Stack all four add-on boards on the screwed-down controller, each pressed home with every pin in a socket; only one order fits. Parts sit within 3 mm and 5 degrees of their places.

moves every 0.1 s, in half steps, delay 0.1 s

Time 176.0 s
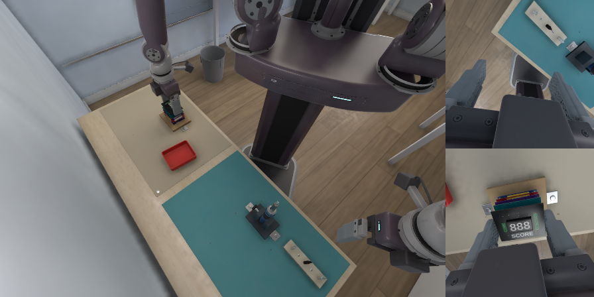C558 R458641383500600500437500578068e476516383 L578615263501600501407500536094e590498295

R502514500
R502518502
R502522502
R502524502
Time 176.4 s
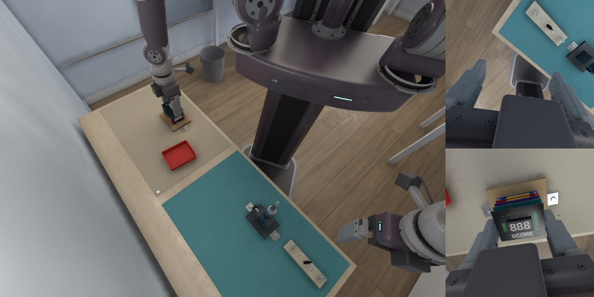C558 R458643383500600500437500578068e476518383 L578615263500600501407500536094e590498295

R502524502
hold
R502516502
R502508502
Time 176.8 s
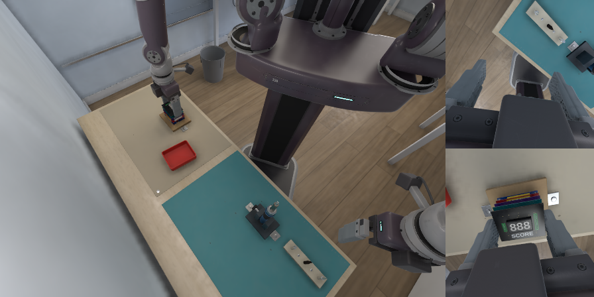C558 R458643383500600500437500578068e475518383 L579616263500600501407500536094e590498295

R502502502
R502496502
hold
hold
